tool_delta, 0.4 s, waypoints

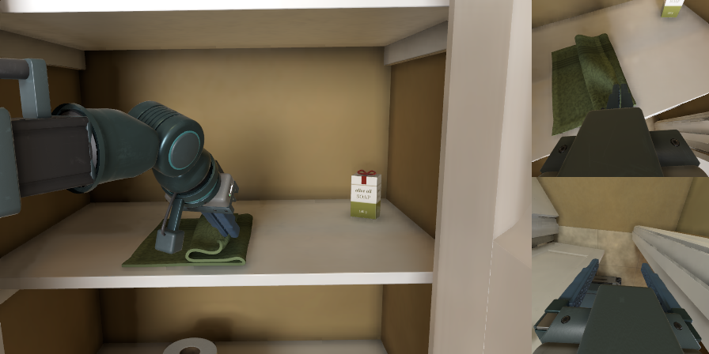R 362 280 -299, 0 100 0, 0 0 -100, 80. L -58 196 625, 21 65 73, 96 0 -27, 2. Camera 1065, 0 18 98, 100 1 0

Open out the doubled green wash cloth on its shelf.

R500500500500500500500 L517623531464496531500
